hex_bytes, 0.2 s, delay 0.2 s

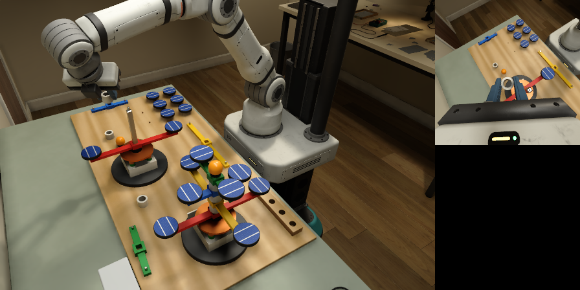R -276 416 719, 0 81 59, 100 0 1, 26. Camera 1508, 0 63 78, 100 0 0

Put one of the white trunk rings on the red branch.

7B38C37DC89880473EFFF
